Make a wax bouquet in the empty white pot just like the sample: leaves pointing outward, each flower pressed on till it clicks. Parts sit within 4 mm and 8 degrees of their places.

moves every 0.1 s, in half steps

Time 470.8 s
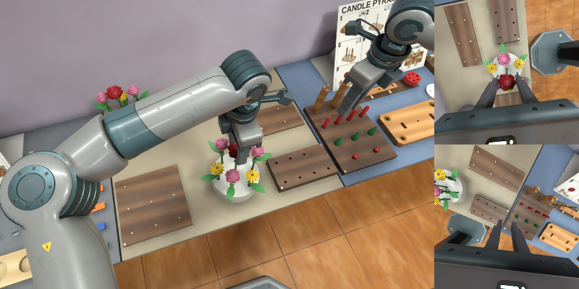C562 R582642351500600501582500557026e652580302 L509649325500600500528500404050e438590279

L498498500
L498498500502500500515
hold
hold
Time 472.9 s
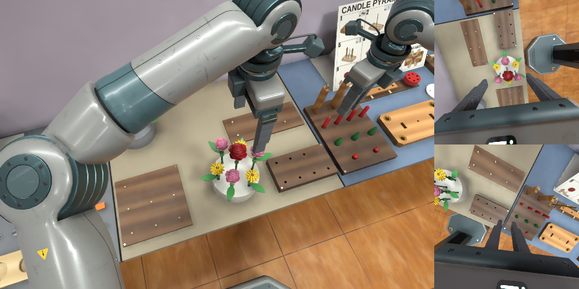C562 R582642351500600501582500557026e652580302 L514621326500600500528500404110e447574277

L491506495502500500460
L483526493500500500467
L476552492500500500500
L474584492
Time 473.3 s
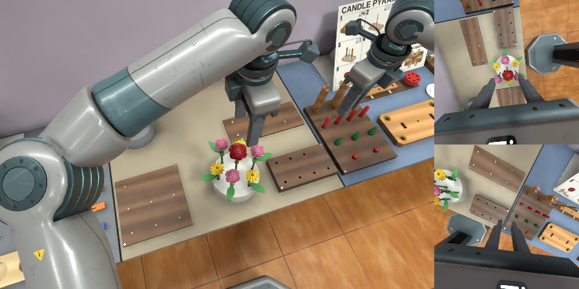C562 R582642351500600501582500557026e652580302 L512624325500600500528500404065e445576277

L474606492e458560506
L483610493e465560507
L489600494
L495576495
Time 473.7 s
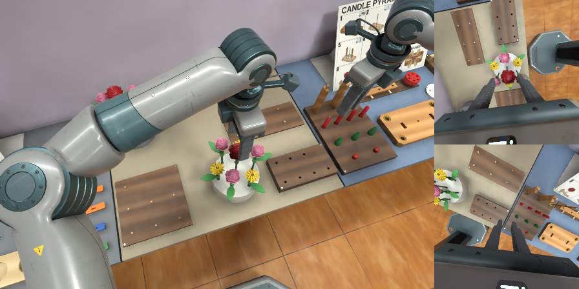C562 R582642351500600501582500557026e652580302 L509641325500600500528500404065e439585278

L497554496
L499534496
L500520498
L499510496
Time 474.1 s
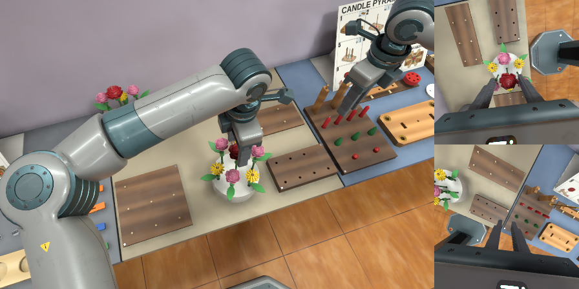C562 R582642351500600501582500557026e652580302 L509648325500600500528500404065e438589279

hold
hold
hold
L498498498500500500497
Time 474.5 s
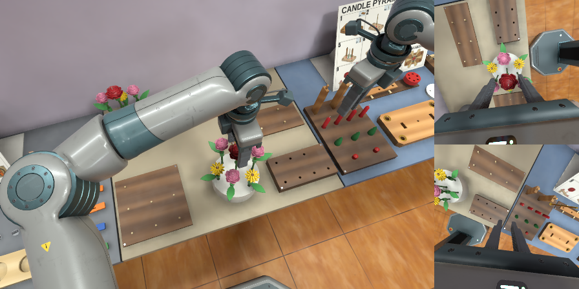C562 R582642351500600501582500557026e652580302 L509649324500600500528500404065e437590279

L498498498500500500496
hold
L499498496500500500497
hold
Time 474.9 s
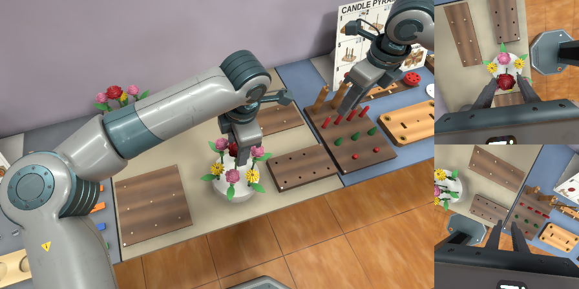C562 R582642351500600501582500557026e652580302 L509649325500600500528500404058e437590279

L499498496502500500497
hold
L498498498500500500497
hold
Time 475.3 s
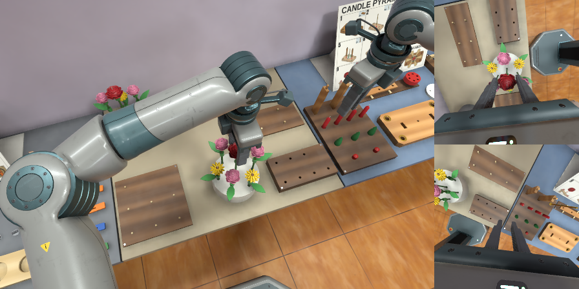C562 R582642351500600501582500557026e652580302 L509649324500600500528500404052e437590279

L498498498500500500497
hold
hold
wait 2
L498498500
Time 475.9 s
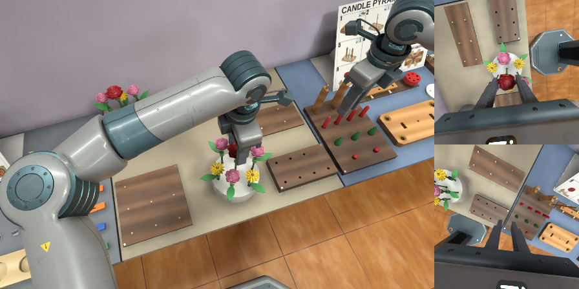C562 R582642351500600501582500557026e652580302 L509649325500600500528500404050e437590279

hold
L498498502
hold
hold
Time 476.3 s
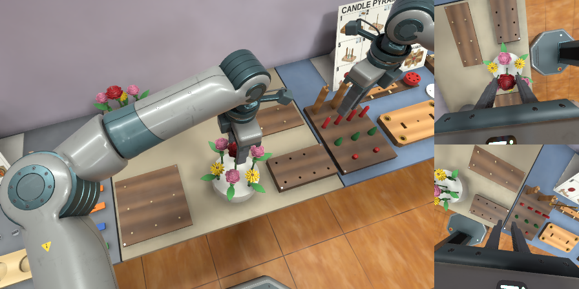C562 R582642351500600501582500557026e652580302 L509649325500600500528500404050e438590279

hold
hold
L498498498
L498498500500500500515
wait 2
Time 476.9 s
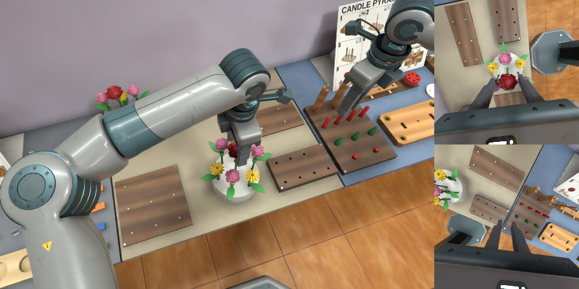C562 R582642351500600501582500557026e652580302 L509649325500600500528500404065e438590279

hold
L499496496
L499480496
L499458496500500500540
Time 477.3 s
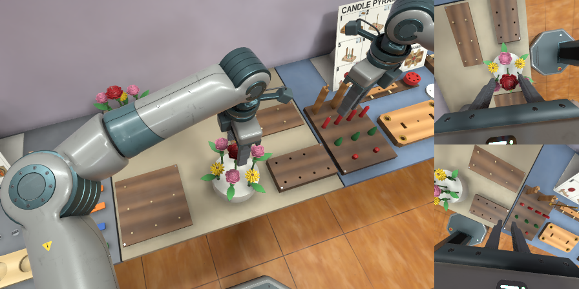C562 R582642351500600501582500557026e652580302 L509648325500600500528500404066e438590279

L502424498500500500540
L508396499500500500530e525444490
L516384500e535436491
L524386498e545436493
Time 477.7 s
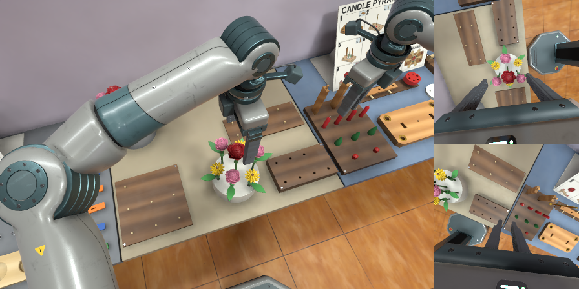C562 R582642351500600501582500557026e652580302 L510633326500600500528500404110e441582278

L522408499
L518432499
L512456498
L506472497
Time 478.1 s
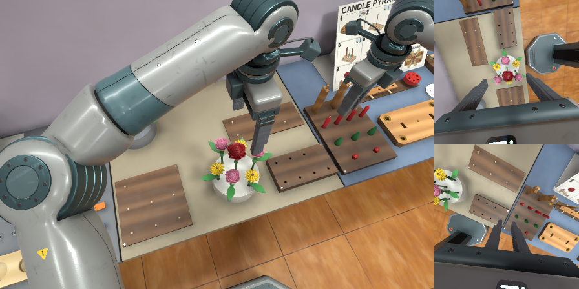C562 R582642351500600501582500557026e652580302 L513622326500600500528500404110e446575277

hold
hold
hold
hold
L508502501502500498460
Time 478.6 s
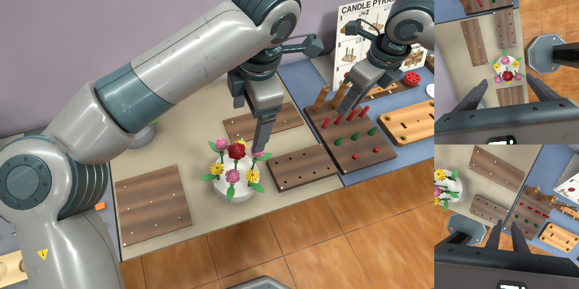C562 R582642351500600501582500557026e652580302 L514621326500600500528500404110e447574277

L521512503502500498460
L544540509500502500460
L563570515500504500460
L578598518500506500460e558552537
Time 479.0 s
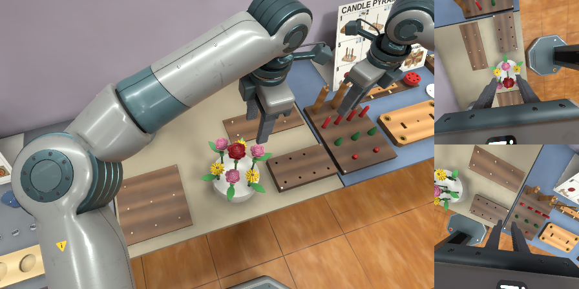C562 R582642351500600501582500557026e652580302 L521628328500600500527500404040e451577279

L584616519502508500460e561562539
L571624515502506500470e550566535
L552622510e533570529
L529602504502502498500e516560522
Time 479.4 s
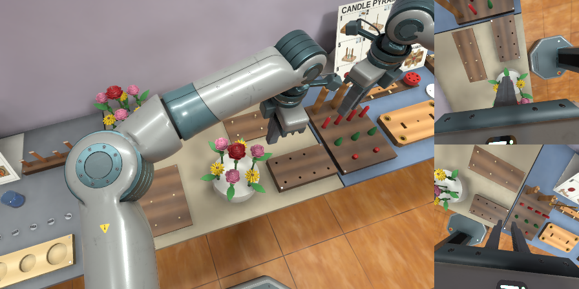C562 R582642351500600501582500557026e652580302 L532647331500600500524500403000e459587285

L514576500
L504548497
L500530498
L493514497
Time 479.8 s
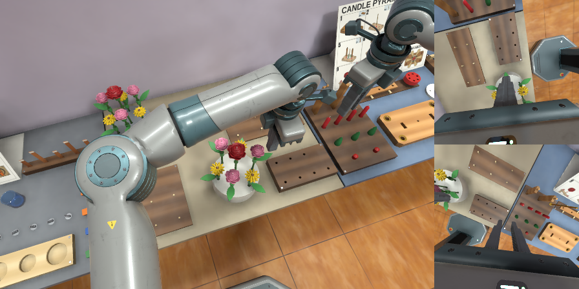C562 R582642351500600501582500557026e652580302 L533656331501600500524500403000e459592287

L489506496
L485500494
L485498494
L487498494
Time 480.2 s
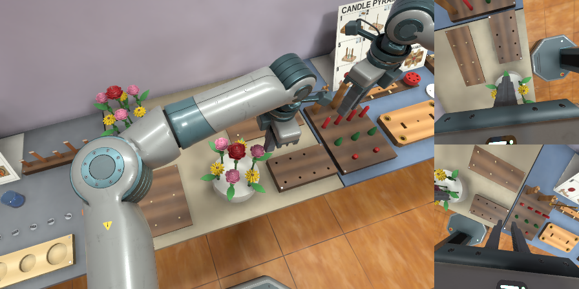C562 R582642351500600501582500557026e652580302 L531656330501600501524500403000e457593286

L489498494
hold
L493498497
L495498497
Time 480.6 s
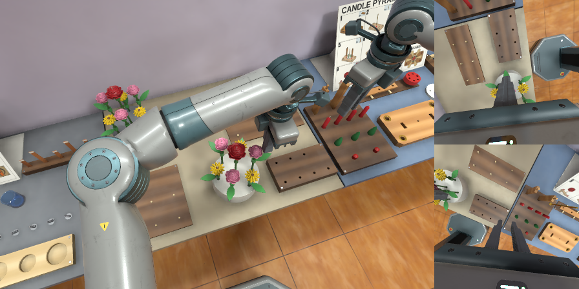C562 R582642351500600501582500557026e652580302 L530656330501600500524500403000e456593286

hold
L502498498
L508498499
hold
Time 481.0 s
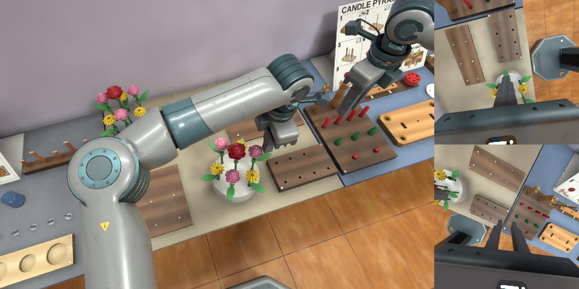C562 R582642351500600501582500557026e652580302 L530656330501600500524500403000e456593286

L506498499
hold
hold
hold
L500480498
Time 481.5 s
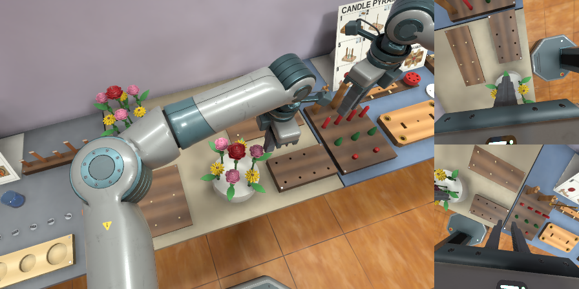C562 R582642351500600501582500557026e652580302 L531656330501600500524500403000e457593286

L497456496
L493420497
L487392492500500500540e506442485
L466374487500500502540e494430477
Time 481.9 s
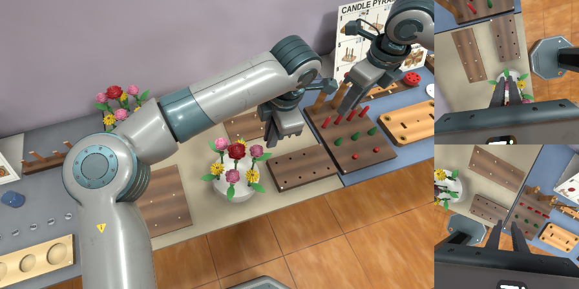C562 R582642351500600501582500557026e652580302 L530644330501600500524500403025e457588285

L447370482498500502540e479430471
L430382478498500502540e463440467
L424400477498500500540
L434426480500500500531
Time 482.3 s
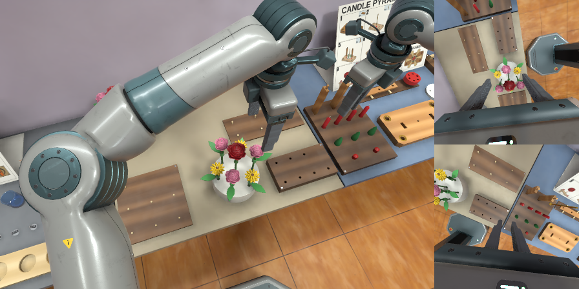C562 R582642351500600501582500557026e652580302 L520626327500600500524500403104e452578280

L449448484
L468466487
L480478491
hold
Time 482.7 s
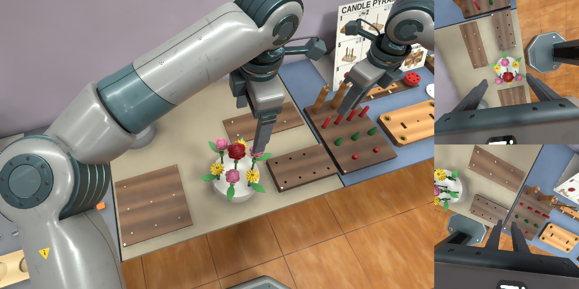C562 R582642351500600501582500557026e652580302 L514621326500600500524500403110e448575277

hold
hold
hold
hold
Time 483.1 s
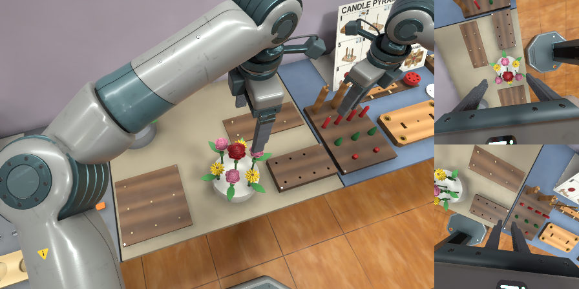C562 R582642351500600501582500557026e652580302 L514621326500600500524500403110e447574277

hold
hold
hold
hold
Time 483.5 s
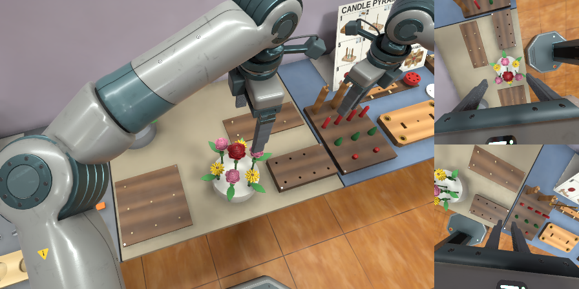C562 R582642351500600501582500557026e652580302 L514621326500600500524500403110e447574277

done
